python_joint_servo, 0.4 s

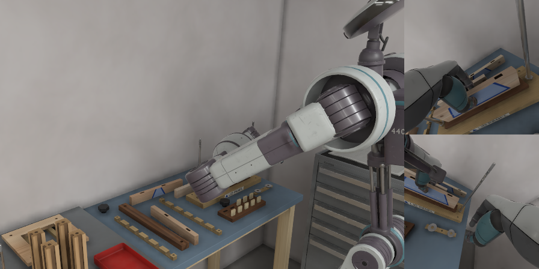R joints 102 68 -125 131 27 -64 98, 519 -289 154, 0 1 -100, 98 -19 -1, 7, tips 21 38 154, 24 78 155, 9 54 92. L joints 60 21 -77 100 10 -81 76, 661 -92 97, 13 0 -99, -99 0 -13, 15, tips 21 -40 152, 29 -75 154, 6 -76 154. Torso joints 556. Base. Camera -468 1262 894, 65 -68 -33, -72 -70 3
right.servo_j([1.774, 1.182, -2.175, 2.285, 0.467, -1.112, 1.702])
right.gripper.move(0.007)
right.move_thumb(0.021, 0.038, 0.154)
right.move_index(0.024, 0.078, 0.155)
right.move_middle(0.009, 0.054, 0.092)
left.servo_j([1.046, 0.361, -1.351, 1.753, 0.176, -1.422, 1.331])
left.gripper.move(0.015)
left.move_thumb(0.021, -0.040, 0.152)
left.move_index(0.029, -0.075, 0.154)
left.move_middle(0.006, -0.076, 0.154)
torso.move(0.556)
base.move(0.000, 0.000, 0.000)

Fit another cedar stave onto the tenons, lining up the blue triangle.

right.servo_j([1.767, 1.172, -2.173, 2.284, 0.464, -1.117, 1.711])
right.move_thumb(0.022, 0.038, 0.153)
right.move_index(0.024, 0.077, 0.155)
left.servo_j([1.071, 0.367, -1.346, 1.790, 0.207, -1.461, 1.329])
left.gripper.move(0.021)
left.move_thumb(0.021, -0.037, 0.153)
left.move_index(0.029, -0.079, 0.154)
left.move_middle(0.006, -0.080, 0.154)
torso.move(0.557)
